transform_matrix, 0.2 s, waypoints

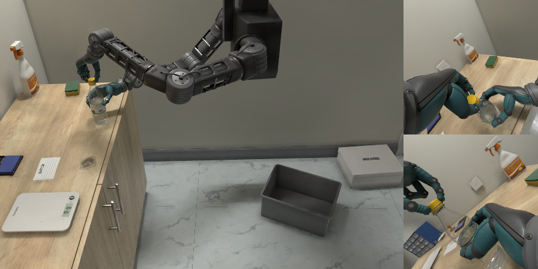R 693 142 902, 29 94 -17, 96 -29 0, 54, tips 15 11 125, 20 80 125, 4 80 125, -13 81 121. L 691 142 1016, -1 0 -100, -87 49 1, 22, tips 20 -30 124, 23 -66 125, 5 -67 124, -10 -42 56. Base. Camera 340 1612 1804, -5 -79 -61, -100 9 -3
right matrix: 0.048 0.957 0.286 0.693 0.163 -0.290 0.943 0.142 0.985 0.002 -0.170 0.902; gripper: 0.054; thumb: 0.015 0.011 0.125; index: 0.020 0.080 0.125; middle: 0.004 0.080 0.125; ring: -0.013 0.081 0.121
left matrix: -0.494 -0.869 -0.006 0.691 -0.870 0.494 0.005 0.142 -0.001 0.007 -1.000 1.016; gripper: 0.022; thumb: 0.020 -0.030 0.124; index: 0.023 -0.066 0.125; middle: 0.005 -0.067 0.124; ring: -0.010 -0.042 0.056
base: 0.000 0.000 0.000

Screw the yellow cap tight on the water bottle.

right matrix: 0.048 0.958 0.282 0.692 0.163 -0.287 0.944 0.142 0.985 0.000 -0.170 0.902; gripper: 0.039; thumb: 0.017 0.044 0.118; index: 0.020 0.061 0.122; middle: 0.004 0.070 0.123; ring: -0.013 0.077 0.121
left matrix: -0.617 -0.787 -0.002 0.690 -0.787 0.617 -0.003 0.141 0.003 0.000 -1.000 1.016; gripper: 0.007; thumb: 0.016 -0.057 0.114; index: 0.022 -0.054 0.121; middle: 0.006 -0.054 0.119
